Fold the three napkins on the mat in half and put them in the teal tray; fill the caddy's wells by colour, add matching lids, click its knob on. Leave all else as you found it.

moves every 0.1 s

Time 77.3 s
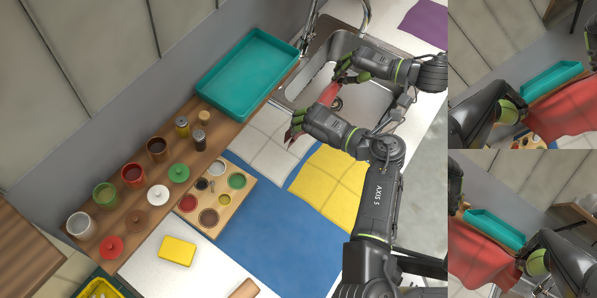C561 R578679405451584525433446551000t515535625i522549625m504548626r487547622l472549610e668691422 L550679368463583541567554449000t514460624i519449626m504449625r487453621l472451609e561652261

R490474507504500506500 L489473507504500505500e503493502
R487473510504500505500t501512496m501496498 L487473509504500505500e502495505
R485472512504500505500 L485473512504500506500e502495507
R483474514504500506500t502514496i498492497m501495498 L483474513504500505500
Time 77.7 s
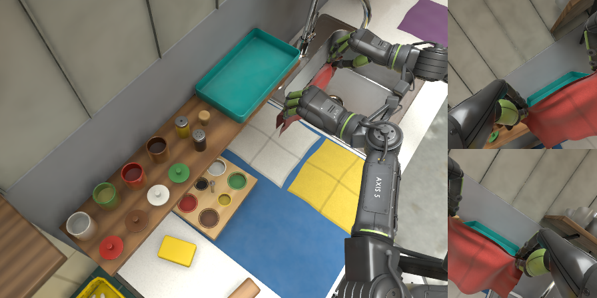C561 R571666409444577530438437547000t515535625i522549625m504548626r487547622l472549610e665686421 L543665372456577546561563453000t514460624i519449626m504449625r487453621l472451609e562649263

R482475515504500505500t502516494i498491496 L482475514504500505500
R481478516503500505500t502518494i498489496m500494497 L481478515504500505500
R481482516503500505500t502520493i499488495 L480481516504500504500
R481487516503500504500t502521492i499487494m500494496 L480486516503500503500
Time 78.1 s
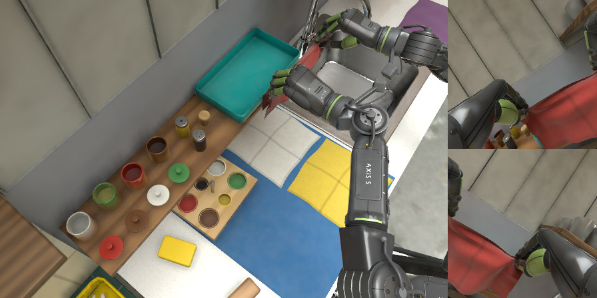C561 R563657416439572534443431544000t515536625i521549625m504548626r487547622l472549610e661683419 L535657379452572550558569456000t514460624i519449626m504449625r487453621l472451609e563649268

R481491515502500503500t502522492 L481491515502500503500e501501515
R480496516502500502500m501494497 L480496515502500502500e501502516
R479499516502500502500 L479498516502500502500e500505518
R478501518 L478500517501500502500e500507520
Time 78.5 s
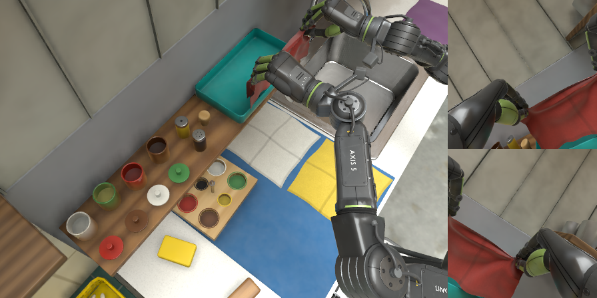C561 R552654424437569536445428542000t514535625i520548625m504547626r487547622l472549610e657681416 L524654387449569552555572458000t513460624i519449626m504449625r487453621l472451609e563649275

R476502519501500502500 L476501518501500502500e501507522
R476502519 L476502519e503507525
R476502519501500502500 L476502519502500501500e504509526
R477502518 L477502518502500502500e504511527
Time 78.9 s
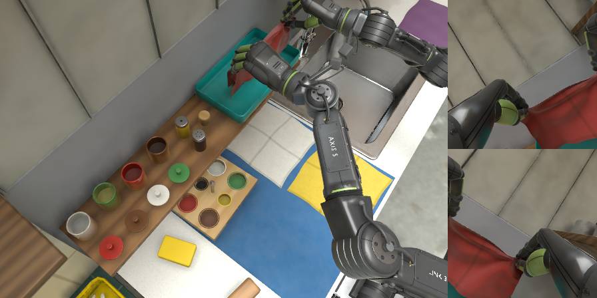C561 R542655432436567536446426541000t514535625i520548625m504547626r487547622l472549610e651680412 L514655395449568552554573458000t513460624i519449626m504449625r487453621l472451609e564652285

R479502517 L479501516e505509529
R482502514501500501500 L482501514e507507527
R485502512 L485501512e508507525
R490500508 L490500508501500501500e507506520
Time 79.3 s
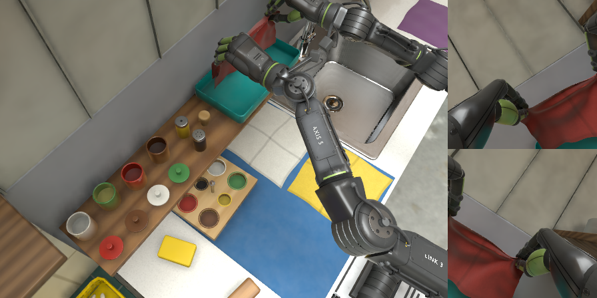C561 R532656439435566537447425540000t514535625i520548625m504547626r487547622l472549610e645676406 L504656402448567553553574459000t513460624i519449626m504449625r487453621l472451609e567655295

R495500504 L495499504
R499499501t503520493i500489496 L499499501
Rt502513496i501493497m500496498
R502499499500501501500t502511497i500494498m500497498
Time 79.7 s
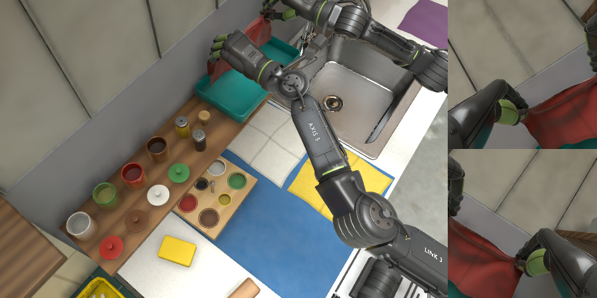C561 R530656441435566537447425540000t515536625i521549625m504547626r487547622l472549610e644675404 L501656405447566554552575460000t513460624i519449626m504449625r487453621l472451609e568656298

hold
hold
hold
hold
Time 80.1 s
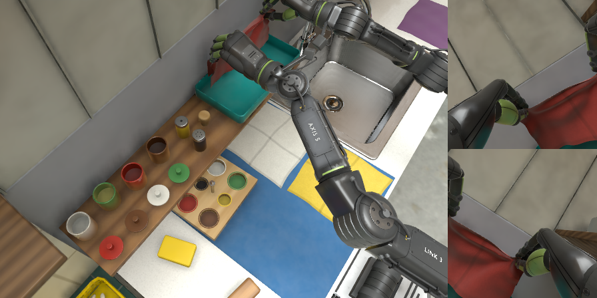C561 R530657442435566538448425541000t515535625i521549625m503547626r487547622l472549610e644675404 L501656405447566554552575460000t513460624i519449626m504449625r487453621l472451609e568656298

L502499498
R503499499
L502499498
hold
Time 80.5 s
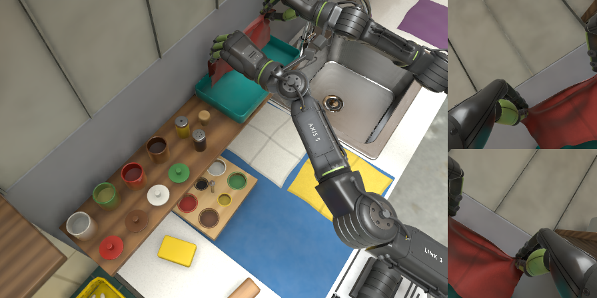C561 R530657442435566538448425541000t515535625i521549625m503547626r487547622l472549610e644675404 L501656405447566554552575460000t513460624i519449626m504449625r487453621l472451609e568656298

hold
hold
hold
hold
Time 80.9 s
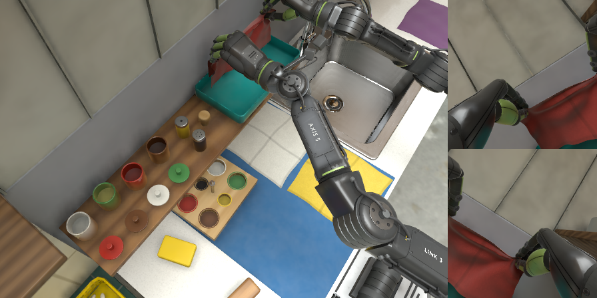C561 R530657442435566538448425541000t515535625i521549625m503547626r487547622l472549610e644675404 L501656404447566554552575460000t513460624i519449626m504449625r487453621l472451609e568656298

hold
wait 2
R500501500501500500500 L500502500
R499503502501500501500 L499504501501500501500
R497507504501500502500 L497507502502500502500
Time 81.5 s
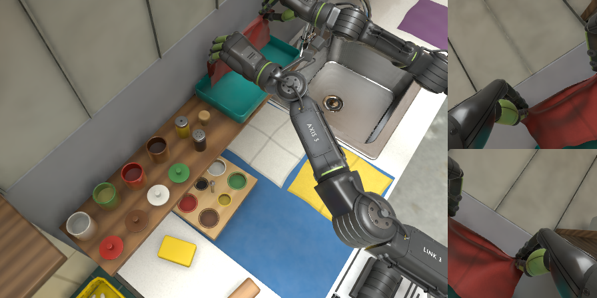C561 R529657442434565538448424540000t515535625i521549625m503547626r487547622l472549610e643676404 L501657405447565554552575460000t513460624i519449626m504449625r487453621l472451609e568657298

R495509505502500502500 L494508504502500503500
R494510505502500502500 L493510505
R494510505 L494510505501500502500
R495509505501500501500 L494509504
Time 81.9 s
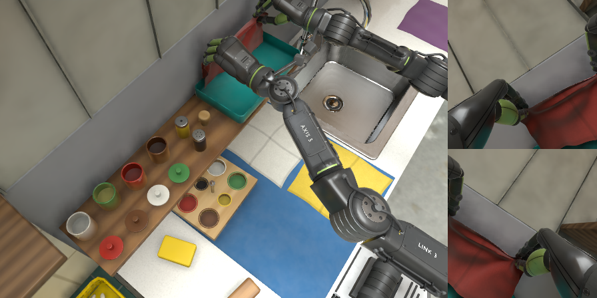C561 R525663445433562539450422538000t515535625i521549625m503548626r487547622l472549610e641677402 L497662408445562555550578462000t513460624i519449626m504449625r487453621l472451609e568661302

R495508505 L495508504
R496508504 L496507502
R499507502 L498508501
R503506499499500500500 L501506498500499499500
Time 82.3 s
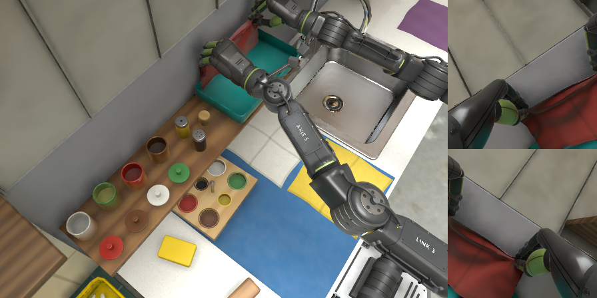C561 R523666447432562540451422538000t515535625i521549625m503548626r487547622l472549610e639677399 L494666410445562556549578462000t513460624i519449626m504449625r487453621l472451609e570664306

R506505496498500499500 L505505495499499499500
R510503493498500497500 L510504492498500498500
R513503491498500496500 L512503489497500496500
R514504490497500496500t501512496i500492497 L513503489497500496500
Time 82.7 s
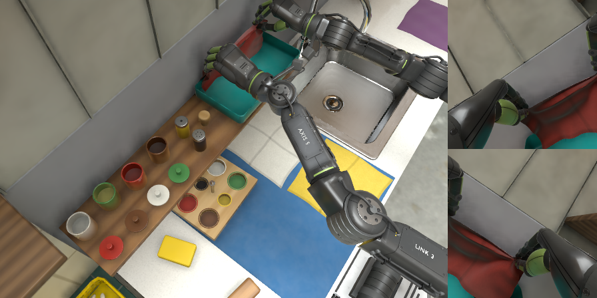C561 R527669444435566538447425540000t515535625i521549625m503548626r487547622l472549610e642680403 L498668407447566553553574460000t513460624i519449626m504449625r487453621l472451609e567663301

R513504491496500495500t502514496i499491497m501496498 L513504490496500496500
R512505492496500495500t502516495i499490496m501495498e506499506 L512506491496500495500e498493492
R512506492496500495500t502518493m501495497 L511507491496500494500
R512506492496500494500t502520493i498488495m501494497 L512506491495500494500
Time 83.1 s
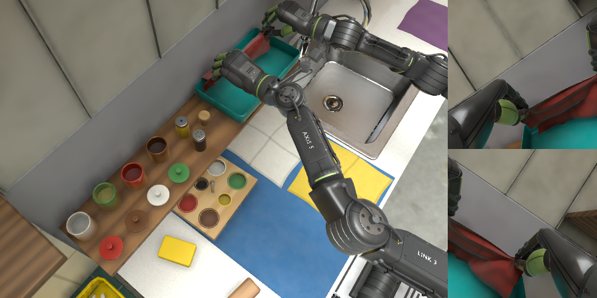C561 R531671441439572534443431544000t515536625i522549625m504547626r487547622l472549610e646682407 L502671404452572550558569456000t513460624i519449626m504449625r487453621l472451609e565660296

R512507492495500493500t502522491i498487494m501493496 L512507491495500494500
R511507491495500493500 L511508491495500493500
R511508492495500493500 L510508491494501493500
R511508493495500493500t503522492 L510508491494501493500
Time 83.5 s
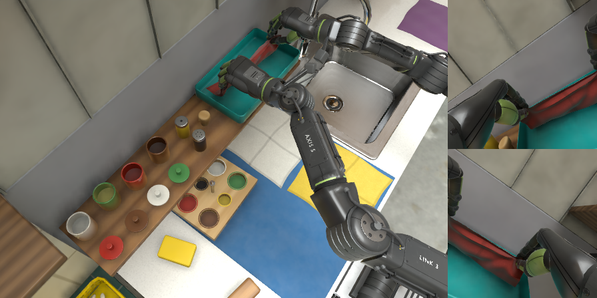C561 R536675437447580528436441549000t514536624i517550625m504547625r487547622l472549610e647682408 L507675400460580544564559451000t513460624i519449626m504449625r487453621l472451609e565658293

R511508493494500493500m500494497 L511508491495500493500
R511509493494500493500 L510509492495500493500
R510508493495500493500 L509509492494500493500
R509508494495500493500 L508509493494500493500
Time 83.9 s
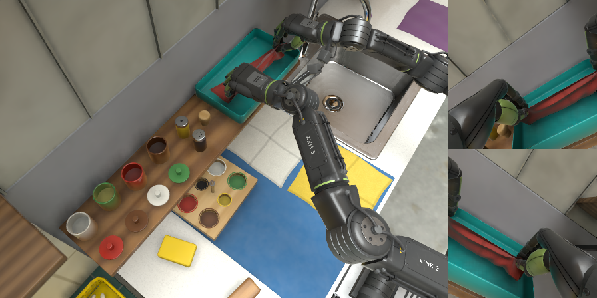C561 R540681434457588520430453554000t514536625i517550625m503547626r487547622l472549610e648682409 L512680396470588536570546446000t514460624i519448626m503449625r487453621l472451609e564658291

R508508495495500493500 L508508493495500493500
R508509495495500493500 L508509494495500494500
R508509495495500493500 L507509494495500494500
R507508496496500494500 L506508495495500495500
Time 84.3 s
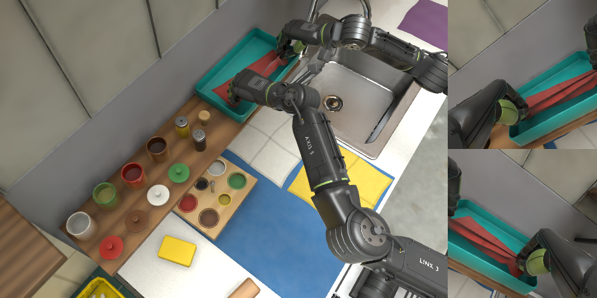C561 R543685432466593513426465557000t514536625i517550625m503547626r487547622l472549610e648681409 L515685394479593529574535443000t514460624i519448626m503449625r487453621l472451609e564658291

R505505497497500496500 L504505496496500496500
R503502498 L503502497
R502500499 Le501500503
hold
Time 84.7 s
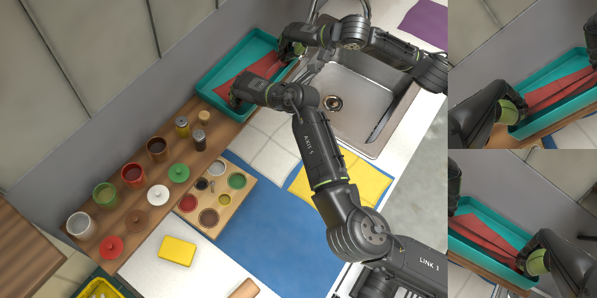C561 R544687431469594511425468558000t514536625i517550625m503547626r487547622l472549610e647681408 L516686393482595527575531442000t514460624i519448626m503449625r487453621l472451609e564658292

L501499499
R502498500 L501498499
R503494499 L501494498
R504488498 L503487498
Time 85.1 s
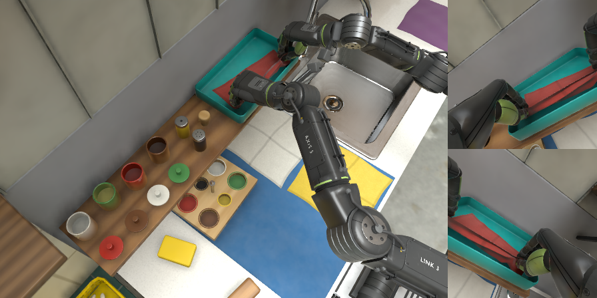C561 R544685431469594511425468558000t514536625i517550625m503547626r487547622l472549610e647681408 L516685393482595527575531442000t514460624i519448626m503449625r487453621l472451609e564657292

R505479497 L504479496501500501500
R506472496501500501500 L506472495
R507468494 L507468494501500501500e506486500
R508467494501500501500e500481497 L508467494501500502500
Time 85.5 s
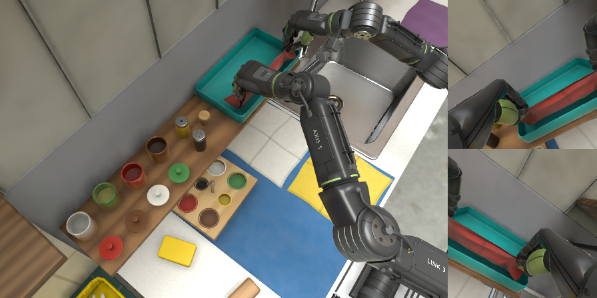C561 R546673429468594512425467558000t514536625i517550625m503547626r487547622l472549610e647676408 L518673392480594528575533442000t514460624i519448626m503449625r487453621l472451609e566653291

R509470494501500501500t503519493i503487495e501482498 L509470494
R509474494t503517494i503488495m501495497 L509474493
R510478492t501510497i501492497m501497498 L510478492
R512481490 L512481491500500499500
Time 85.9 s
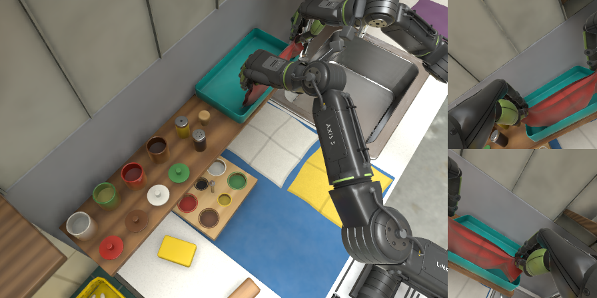C561 R550663426467594513426466558000t516537625i522550625m504547625r487547622l472549610e648669407 L522663389480594528574534442000t514460624i519448626m503449625r487453621l472451609e568647289

R515483489499500499500 L515482489
R516483488499500498500 L517483487499500499500
R517484487499500498500 L517485487498500498500
R516487488499499498500 L515487488
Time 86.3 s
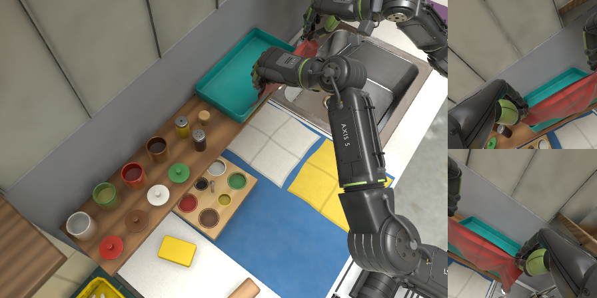C561 R556657421469594512425468558000t516537625i521550625m504548626r487547622l472549610e650666408 L527657384481594527575531442000t514460624i519448626m503449625r487453621l472451609e568643284

R512491491499499498500 L512490491499500498500
R509494494499500499500 L509495494
R506500497 L505501496
R503506498 L503506498500500501500e499500497
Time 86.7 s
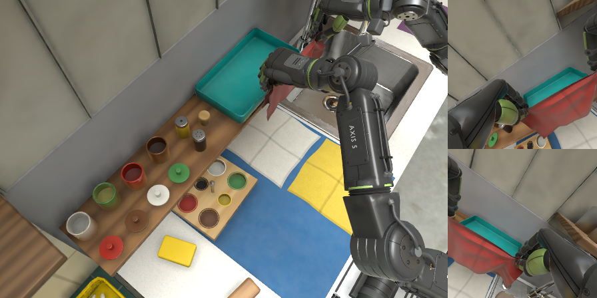C561 R560655419470595510424470558000t516537625i521550625m504548626r487547622l472549610e651665409 L531655381483595527576530442000t514460624i519448626m503449625r487453621l472451609e569642282

R502513498501500501500 L502512498
R502517498502500502500 L502516498501500502500
R502518499502500502500 L502519499502500502500
R501517500501500502500 L501518499502500502500
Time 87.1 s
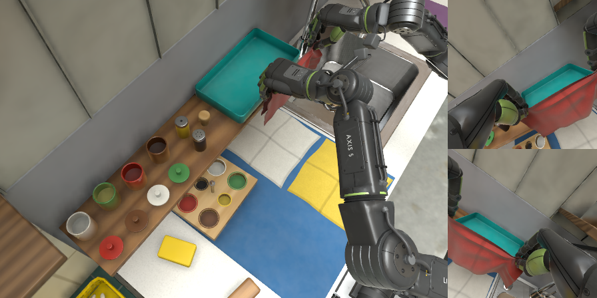C561 R560663418468594513425467557000t516537625i521550625m504548626r487547622l472549610e653671412 L531663381480594528575533443000t514460624i519448626m503449625r487453621l472451609e566644279

R499516502502500503500 L498515501502500503500
R495515504502500503500e504512504 L495515504502500503500
R490515508502500503500e502509502 L490514508503500503500
R486513512503500504500 L486514511503500504500
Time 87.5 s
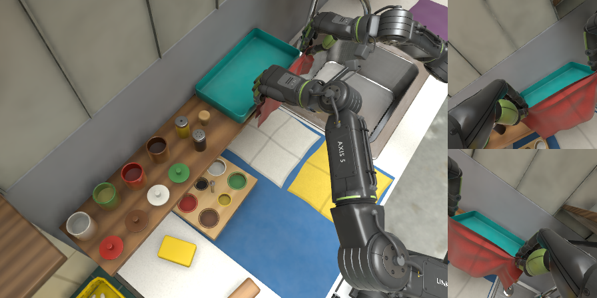C561 R556670421463592516427461556000t516537625i521550625m504548626r487547622l472549610e654677414 L528670384476592532573539444000t514460624i519448626m503449625r487453621l472451609e564648278

R485513513503500504500 L485513513503500504500
R485511512503500504500t500511496i499491496m500496498 L485511512503500504500
R486510511503500504500t500510497i499492497 L486509511503500504500e500507511
R487508510503500504500t501511497i499491497 L487509510503500504500
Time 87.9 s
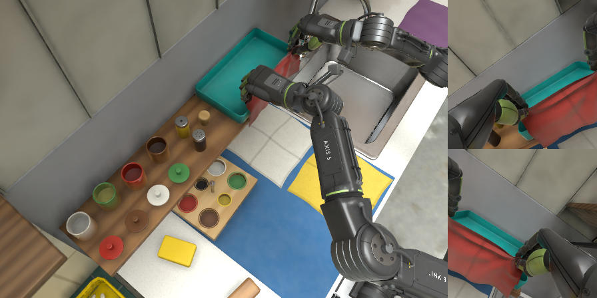C561 R549675427459589519429456555000t515537624i521550625m504547625r487547622l472549610e653681413 L521675389472589535571544445000t514460624i519448626m503449625r487453621l472451609e564652282

R488508510503500503500i499492497 L487507509503500504500
R487508510502500503500 L486507510502500503500
R486507511502500504500 L486507511502500503500
R487506510503500504500i499493497 L487507510503500504500
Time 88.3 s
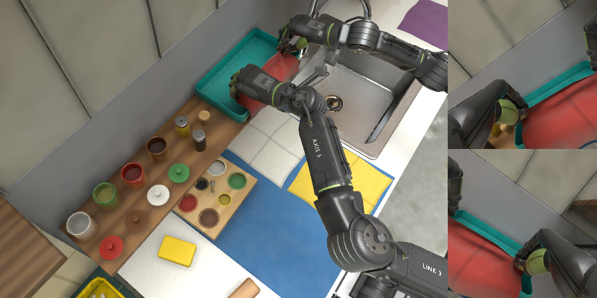C561 R542679432454586522431450553000t515536625i521549625m504547625r487547622l472549610e651683411 L514679395467586538569550447000t514460624i519448626m503449625r487453621l472451609e563656287

R488506510503500504500 L487506510503500504500
R488505510503500503500 L488505509503500503500
R489505509502500503500 L489504509503500503500
R490505508502500503500t501513496 L489505508502499503500
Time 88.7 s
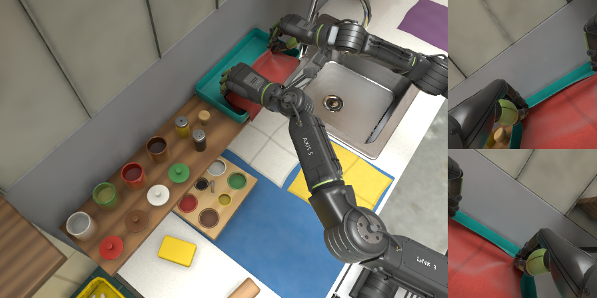C561 R536682437450583525434445551000t515535625i521548625m504547625r487547622l472549610e648684409 L507681400463583542566555449000t514460624i519448626m503449625r487453621l472451609e564660292

R490505508502500503500t501512497 L490504508502499503500
R491503507503500503500 L491504508502500503500
R491503507503500503500 L491503507503500503500
R491503507502500503500t501512496 L491503507503500503500
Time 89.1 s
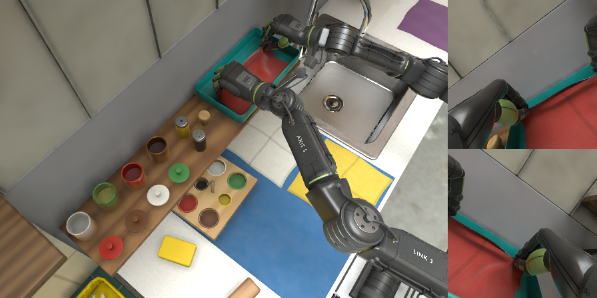C561 R531684440447580528436441549000t515535625i521548625m504547625r487547622l472549610e645685406 L503683403460580544564559451000t514460624i519448626m503449625r487453621l472451609e565664297

R491502507502501503500 L491503507502500503500
R492502506502501503500 L493503507502500503500
R493503505502500503500 L494503505502500503500
R494503504 L495502504502500502500
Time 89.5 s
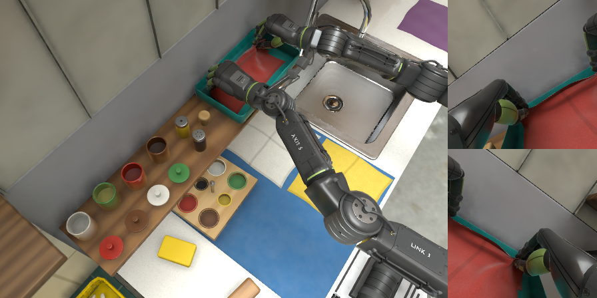C561 R527685444444577530438437547000t515535625i521547625m504547625r487547622l472549610e642684402 L499685407457578546562563452000t514460624i519448626m503449625r487453621l472451609e567667303

R496503503501500502500 L496503503
R498504501 L498504502501500501500
R499506500 L500505502
R499507500 L501507501
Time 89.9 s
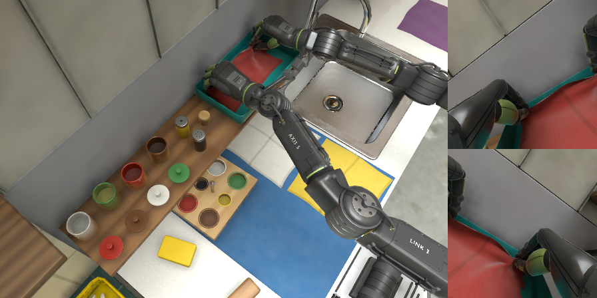C561 R524688445443576531439436547000t515535625i521547625m504547625r487547622l472549610e639684400 L496688409456576547561564453000t514460624i519448626m503449625r487453621l472451609e569670306

R500507499 L501508500
R501506498 L502506499
L503502499
L503500498
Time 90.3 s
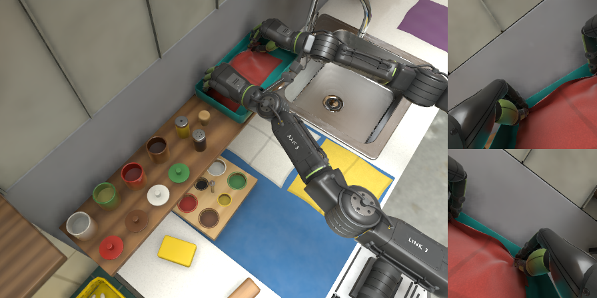C561 R523690445443576531439436547000t515535625i521547625m504547625r487547622l472549610e639684399 L496690409456576547561564453000t514460624i519448626m503449625r487453621l472451609e569671307

hold
R503499499
hold
hold
R503499498 L503499498
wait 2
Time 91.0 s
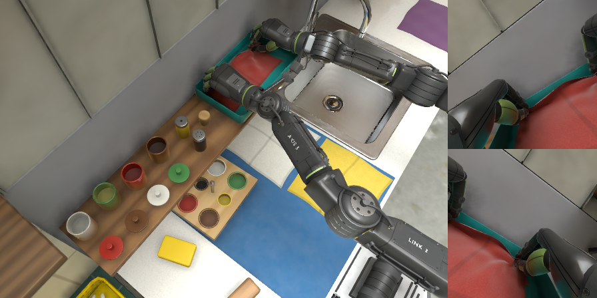C561 R524690445443576531439436547000t515535625i521547625m504547625r487547622l472549610e639685399 L496690409456576547561564453000t514460624i519448626m503449625r487453621l472451609e569672307

hold
L503499497
hold
hold
hold
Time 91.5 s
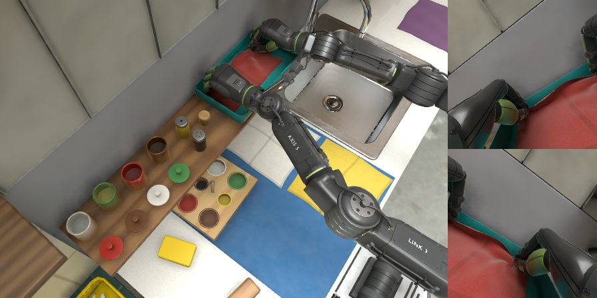C561 R524690445443576531439436547000t515535625i521547625m504547625r487547622l472549610e639685399 L496690409456576547561564453000t514460624i519448626m503449625r487453621l472451609e569671307

R505496497 L504496497e502496500
R507492496 L506492495
R509487495500500499500 L509486493499500500500
R511482492499500499500 L511483491499500499500
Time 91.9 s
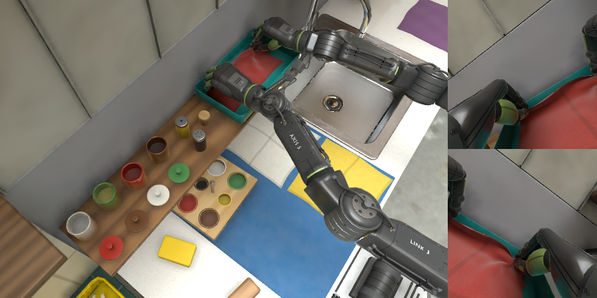C561 R525688444444577531439436547000t515535625i521547625m504547625r487547622l472549610e641685401 L498687408456577547561564453000t514460624i519448626m503449625r487453621l472451609e568668304

R513478490499500499500 L513479489499500498500
R515477490499500498500e508490509 L514478488
R515477490499500498500 L514477488498500498500
R515477490498500498500t501514496 L514477488498500498500
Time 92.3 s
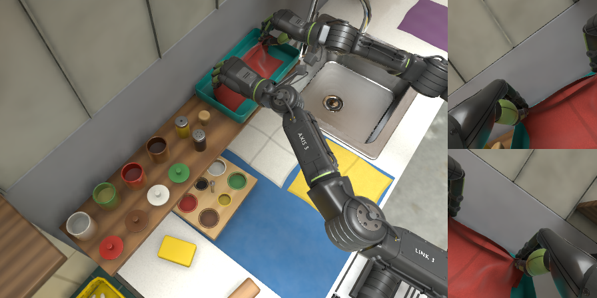C561 R530679441445578530438438548000t515535625i521547625m504547625r487547622l472549610e645682406 L502679404457578546562562452000t514460624i519448626m503449625r487453621l472451609e566662297

R515476490498500498500t501513496 L515477489498500498500
R516475489498500497500 L515476488498500497500
R517474487497500496500 L517473487497500496500e504482492
R519472487497500496500 L518472485497500496500e505479491
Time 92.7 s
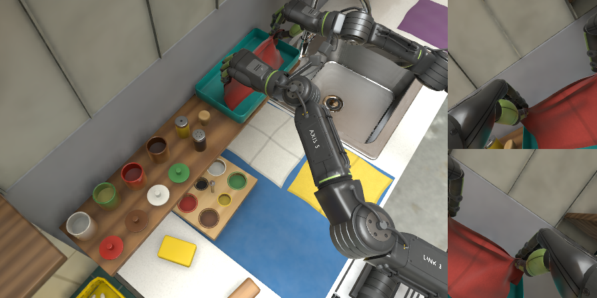C561 R537668436449582527435443550000t515535625i521547625m504547625r487547622l472549610e647677408 L509667399461582543565557450000t514460624i519448626m503449625r487453621l472451609e566654292

R520472486497500496500 L519473485497500496500e504483492
R520475485496500495500 L520475484496500495500
R520481485496500495500 L520481484496500495500
R521488484497499496500 L520488483497500496500
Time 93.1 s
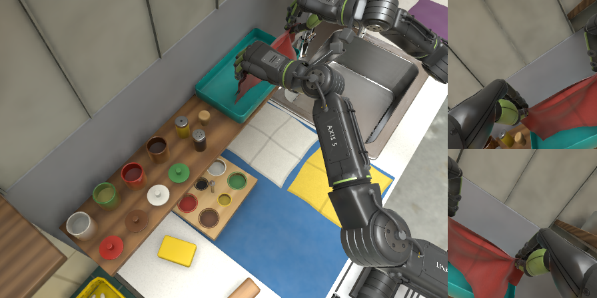C561 R546658429454586523432450553000t515535625i521547625m504547625r487547622l472549610e649671409 L518657392467586538569550448000t514460624i519448626m503449625r487453621l472451609e567647287

R520494482497499496500t501514496 L520494480497500497500
R518498479497500496500 L519498477497500497500
R517501474498499496500t501516495i499493497 L517502473497499496500e498495476
R515503470498499496500t502518494i499492497m501496498 L516503468498499496500
